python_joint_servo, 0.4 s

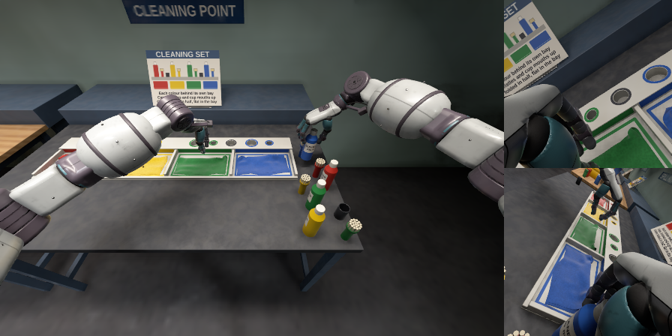R joints 99 43 -75 67 112 -73 -66, 838 -262 157, 0 0 -100, 13 99 0, 42, tips 21 27 153, 30 89 154, 6 89 154. L joints 80 44 -57 99 41 -75 47, 817 210 136, 0 0 -100, -100 0 0, 19, tips 21 -38 154, 30 -78 155, 6 -78 155. Torso joints 472. Base. Head 0 46. Camera 201 0 634, 70 0 -72, 0 -100 0
right.servo_j([1.720, 0.757, -1.306, 1.171, 1.947, -1.267, -1.146])
right.gripper.move(0.042)
right.move_thumb(0.021, 0.027, 0.153)
right.move_index(0.030, 0.089, 0.154)
right.move_middle(0.006, 0.089, 0.154)
left.servo_j([1.394, 0.771, -0.997, 1.734, 0.714, -1.307, 0.829])
left.gripper.move(0.019)
left.move_thumb(0.021, -0.038, 0.154)
left.move_index(0.030, -0.078, 0.155)
left.move_middle(0.006, -0.078, 0.155)
torso.move(0.472)
base.move(0.000, 0.000, 0.000)
head.move(-0.001, 0.799)

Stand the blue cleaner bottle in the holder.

right.servo_j([1.776, 0.747, -1.347, 1.270, 1.896, -1.172, -0.911])
right.gripper.move(0.027)
right.move_thumb(0.022, 0.042, 0.150)
right.move_index(0.029, 0.078, 0.152)
right.move_middle(0.006, 0.084, 0.153)
head.move(0.001, 0.799)
